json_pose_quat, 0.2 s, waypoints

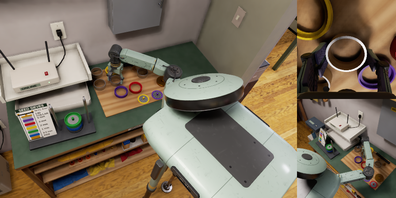R 772 -90 837, 0 0 -100, -89 -46 0, 76. Base. Camera -50 462 1975, 40 -44 -80, -64 -76 11
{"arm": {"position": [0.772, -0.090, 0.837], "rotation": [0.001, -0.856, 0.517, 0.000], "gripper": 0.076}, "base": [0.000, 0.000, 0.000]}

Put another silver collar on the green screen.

{"arm": {"position": [0.772, -0.089, 0.852], "gripper": 0.070}}
